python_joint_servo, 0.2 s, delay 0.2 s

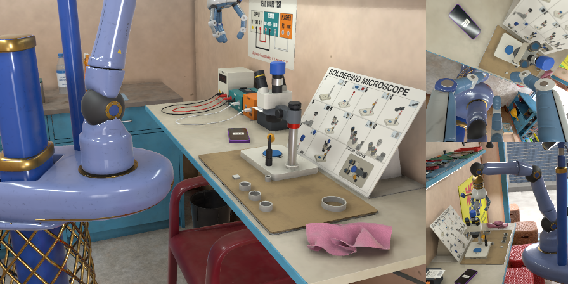R joints -46 11 3 73 -15 96 117, 382 272 371, 19 -16 -97, 34 -92 22, 54, tips 0 -35 146, 30 17 146, -30 17 146. Torso joints 541. Base. Camera 397 -1118 507, -4 95 -32, 100 4 -1
arm.servo_j([-0.804, 0.185, 0.056, 1.282, -0.264, 1.672, 2.037])
arm.gripper.move(0.054)
arm.move_thumb(0.000, -0.035, 0.146)
arm.move_index(0.030, 0.017, 0.146)
arm.move_middle(-0.030, 0.017, 0.146)
torso.move(0.541)
base.move(0.000, 0.000, 0.000)

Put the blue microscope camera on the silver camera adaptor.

arm.servo_j([-0.808, 0.181, 0.059, 1.288, -0.264, 1.663, 2.047])
arm.move_index(0.031, 0.017, 0.146)
